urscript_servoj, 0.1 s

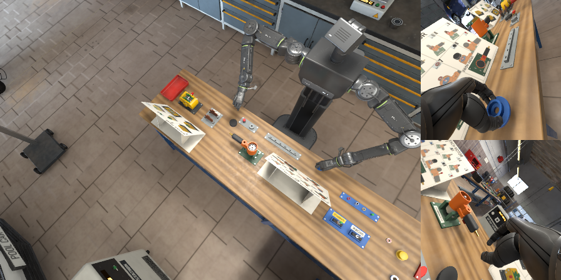R joints 88 100 -120 129 12 -18 56, 413 -344 214, 34 0 -94, 87 38 32, 6, tips 12 26 105, 13 53 105, 5 36 62, -9 34 56, -18 33 50. L joints 42 77 -92 109 61 -12 -4, 363 297 46, 0 0 -100, -70 71 0, 30, tips 13 -18 104, 20 -60 105, 5 -60 105, -8 -34 51, -18 -33 46. Torso joints 917. Base. Camera 996 97 1548, -20 -31 -93, -64 76 -12
servoj([1.5322, 1.7422, -2.1027, 2.2572, 0.2169, -0.3202, 0.9789]) # right
rq_move(235) # right
set_thumb([0.012, 0.026, 0.105]) # right
set_index([0.013, 0.053, 0.105]) # right
set_middle([0.005, 0.036, 0.062]) # right
set_ring([-0.009, 0.034, 0.056]) # right
set_little([-0.018, 0.033, 0.050]) # right
servoj([0.7309, 1.3462, -1.6040, 1.9024, 1.0601, -0.2144, -0.0630]) # left
rq_move(161) # left
set_thumb([0.013, -0.018, 0.104]) # left
set_index([0.020, -0.060, 0.105]) # left
set_middle([0.005, -0.060, 0.105]) # left
set_ring([-0.008, -0.034, 0.051]) # left
set_little([-0.018, -0.033, 0.046]) # left
set_torso([0.917])
set_base([0.000, 0.000, 0.0000])

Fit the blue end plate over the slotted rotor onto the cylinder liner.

servoj([1.5322, 1.7402, -2.1025, 2.2550, 0.2181, -0.3196, 0.9790]) # right
set_index([0.014, 0.054, 0.105]) # right
servoj([0.7427, 1.2993, -1.4893, 2.0122, 0.9163, -0.3984, 0.1348]) # left
rq_move(208) # left
set_thumb([0.014, -0.029, 0.102]) # left
set_index([0.019, -0.053, 0.104]) # left
set_middle([0.005, -0.054, 0.103]) # left
set_ring([-0.008, -0.034, 0.049]) # left
set_little([-0.017, -0.033, 0.045]) # left
set_base([0.000, 0.000, -0.0001])
